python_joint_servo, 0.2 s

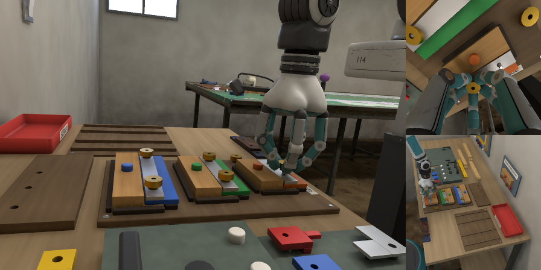R joints -16 29 134 1 17 -166, 409 103 44, 0 0 -100, -100 -3 0, 20, tips 0 -18 146, 16 -5 145, 10 15 145, -11 15 146, -17 -6 146. Torso joints 782. Base. Camera 672 543 195, -24 -94 -23, -97 23 8
arm.servo_j([-0.281, 0.502, 2.335, 0.015, 0.303, -2.905])
arm.gripper.move(0.020)
arm.move_thumb(0.000, -0.018, 0.146)
arm.move_index(0.016, -0.005, 0.145)
arm.move_middle(0.010, 0.015, 0.145)
arm.move_ring(-0.011, 0.015, 0.146)
arm.move_little(-0.017, -0.006, 0.146)
torso.move(0.782)
base.move(0.000, 0.000, 0.000)

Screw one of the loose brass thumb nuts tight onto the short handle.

arm.servo_j([-0.281, 0.514, 2.331, 0.015, 0.295, -2.905])
arm.gripper.move(0.005)
arm.move_thumb(0.000, -0.009, 0.142)
arm.move_index(0.009, -0.002, 0.141)
arm.move_middle(0.004, 0.005, 0.140)
arm.move_ring(-0.004, 0.004, 0.140)
arm.move_little(-0.006, -0.002, 0.140)
